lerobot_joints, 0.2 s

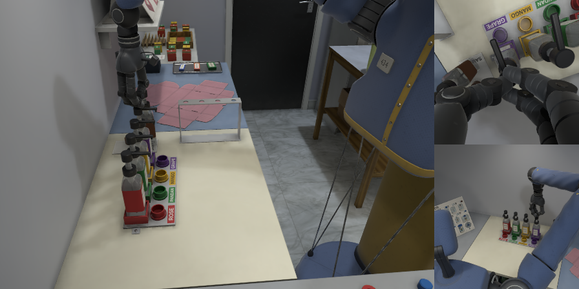R joints 123 34 -128 92 -70 25 90, 841 -282 253, 1 0 -100, 59 81 0, 0, tips 0 -3 173, 15 4 175, -15 3 176. Torso joints 688. Base. Camera 848 684 710, -22 -80 -55, -96 26 0
{"j1.pos": 122.8, "j2.pos": 33.7, "j3.pos": -128.2, "j4.pos": 92.3, "j5.pos": -70.2, "j6.pos": 25.3, "j7.pos": 90.1, "grip.pos": 0, "thumb_x.pos": 0.0, "thumb_y.pos": -3.1, "thumb_z.pos": 173.5, "index_x.pos": 15.2, "index_y.pos": 4.2, "index_z.pos": 175.5, "middle_x.pos": -15.2, "middle_y.pos": 2.8, "middle_z.pos": 175.8, "t1.pos": 688.5, "forward.pos": 0.0, "left.pos": 0.0, "turn_left.pos": 0.0}

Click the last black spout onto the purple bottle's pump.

{"j1.pos": 122.0, "j2.pos": 33.6, "j3.pos": -128.4, "j4.pos": 92.2, "j5.pos": -69.8, "j6.pos": 25.1, "j7.pos": 90.1, "grip.pos": 0, "thumb_x.pos": 0.0, "thumb_y.pos": 20.3, "thumb_z.pos": 158.5, "index_x.pos": 15.2, "index_y.pos": -13.6, "index_z.pos": 166.4, "middle_x.pos": -15.2, "middle_y.pos": -17.0, "middle_z.pos": 165.5, "t1.pos": 687.3, "forward.pos": 0.0, "left.pos": 0.0, "turn_left.pos": 0.0}
